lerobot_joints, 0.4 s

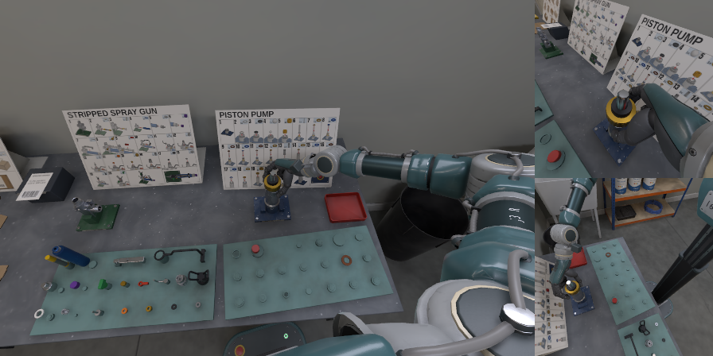R joints 56 59 -90 93 92 -20 13, 516 -147 146, -16 46 -87, 95 30 -1, 52, tips 15 13 125, 24 80 125, 7 80 126, -10 40 66, -21 39 59. Torso joints 873. Base. Head -15 55. Camera 123 -24 783, 55 -15 -82, -26 -97 0
{"j1.pos": 55.9, "j2.pos": 58.5, "j3.pos": -89.7, "j4.pos": 93.5, "j5.pos": 92.3, "j6.pos": -19.8, "j7.pos": 13.4, "grip.pos": 54, "thumb_x.pos": 14.8, "thumb_y.pos": 13.3, "thumb_z.pos": 124.8, "index_x.pos": 23.6, "index_y.pos": 80.2, "index_z.pos": 125.2, "middle_x.pos": 6.7, "middle_y.pos": 79.9, "middle_z.pos": 125.5, "ring_x.pos": -10.1, "ring_y.pos": 40.1, "ring_z.pos": 65.9, "little_x.pos": -21.1, "little_y.pos": 39.5, "little_z.pos": 59.2, "t1.pos": 872.6, "forward.pos": 0.0, "left.pos": 0.0, "turn_left.pos": 0.0, "pan.pos": -15.0, "tilt.pos": 54.9}

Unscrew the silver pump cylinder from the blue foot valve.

{"j1.pos": 44.1, "j2.pos": 59.8, "j3.pos": -77.6, "j4.pos": 101.1, "j5.pos": 48.0, "j6.pos": -23.1, "j7.pos": 61.1, "grip.pos": 54, "thumb_x.pos": 15.0, "thumb_y.pos": 13.4, "thumb_z.pos": 124.8, "index_x.pos": 24.2, "index_y.pos": 80.8, "index_z.pos": 125.6, "middle_x.pos": 6.7, "middle_y.pos": 80.1, "middle_z.pos": 125.5, "ring_x.pos": -10.2, "ring_y.pos": 40.1, "ring_z.pos": 65.7, "little_x.pos": -21.5, "little_y.pos": 39.5, "little_z.pos": 58.5, "t1.pos": 873.0, "forward.pos": -0.1, "left.pos": 0.1, "turn_left.pos": 0.0, "pan.pos": -14.9, "tilt.pos": 54.9}
